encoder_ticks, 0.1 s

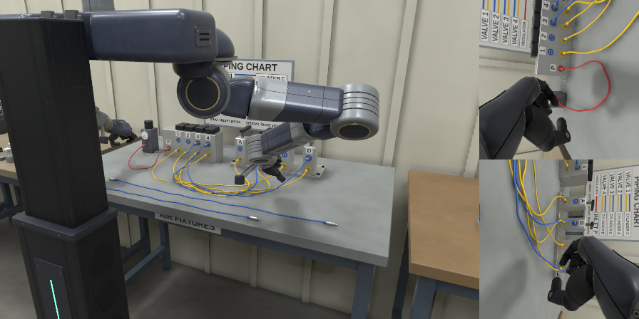R joints 67 80 -131 116 -15 -47 48, 479 -247 938, 56 -44 -71, 67 74 8, 12, tips 18 28 107, 17 66 108, 7 43 74, -10 40 66, -21 39 59. L joints 80 91 -125 94 3 -11 46, 525 441 950, 43 44 -79, -80 60 -10, 12, tips 18 -28 106, 17 -66 108, 7 -43 74, -10 -40 66, -21 -39 59. Torso joints 648. Base. Camera -538 -563 1366, 86 39 -33, 41 -91 0
2814,2954,558,3373,1880,1514,2594,12,18,28,107,17,66,108,7,43,74,-10,40,66,-21,39,59,2959,3078,630,3117,2079,1918,2566,12,18,-28,106,17,-66,108,7,-43,74,-10,-40,66,-21,-39,59,648,0,0,2048

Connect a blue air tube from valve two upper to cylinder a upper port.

2812,2907,543,3420,1895,1388,2587,12,18,28,106,18,66,107,7,44,74,-10,40,66,-21,39,59,3014,3083,609,3140,2076,1870,2596,12,18,-28,106,17,-66,108,7,-43,74,-10,-40,65,-21,-39,60,647,0,0,2048
